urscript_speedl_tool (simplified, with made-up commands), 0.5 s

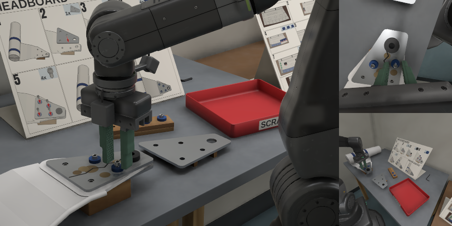R -85 452 841, -1 100 0, 85 0 -53, 28. Base. Camera 530, 0 40 92, 100 -1 0

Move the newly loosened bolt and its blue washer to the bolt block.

speedl(in_tool([-0.001, 0.000, 0.019, 0.01, 0.01, 2.15]), a=5)
rq_move(191)
set_base([0.000, 0.000, 0.000])
